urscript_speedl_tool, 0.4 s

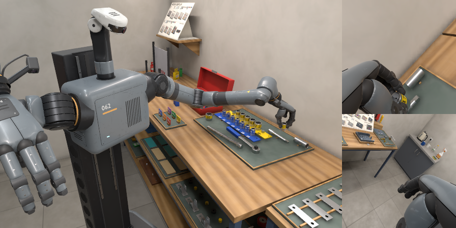R -224 255 319, 0 100 0, 75 0 -66, 96, tips 17 -13 122, 29 106 123, 6 107 125, -18 107 121. L 519 546 1021, 1 100 0, -98 1 -18, 14, tips 16 -33 122, 25 -62 124, 6 -64 124, -13 -40 60. Base. Camera 1453, -1 42 91, 100 2 0

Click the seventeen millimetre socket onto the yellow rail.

speedl(in_tool([0.000, 0.000, 0.000, 0.00, 0.00, 0.00]), a=5) # right
rq_move(0) # right
set_thumb([0.000, 0.000, 0.000]) # right
set_index([0.000, 0.000, 0.000]) # right
set_middle([0.000, 0.000, 0.000]) # right
set_ring([0.000, 0.000, 0.000]) # right
speedl(in_tool([-0.255, 0.074, -0.005, 0.02, 0.00, -0.46]), a=5) # left
rq_move(255) # left
set_thumb([0.004, -0.008, -0.010]) # left
set_index([0.000, 0.004, -0.004]) # left
set_middle([0.000, 0.006, -0.005]) # left
set_ring([0.000, -0.003, -0.005]) # left
set_base([0.000, 0.000, 0.000])
